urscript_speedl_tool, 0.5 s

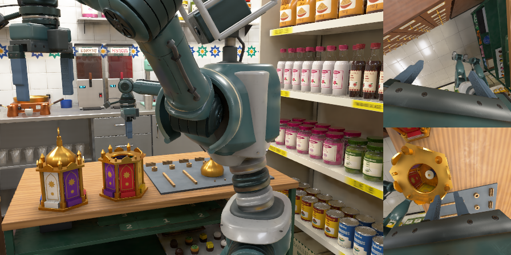R -271 306 1443, 1 100 0, -34 0 94, 32. L -276 54 658, 0 100 0, 31 0 95, 110. Base. Camera 538, 0 19 98, 100 1 0

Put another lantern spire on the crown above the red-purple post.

speedl(in_tool([-0.171, -0.036, 0.026, 0.00, 0.00, 0.00]), a=5) # right
rq_move(177) # right
speedl(in_tool([0.000, 0.000, 0.000, 0.00, 0.00, 0.00]), a=5) # left
rq_move(0) # left
set_base([0.000, 0.000, 0.000])
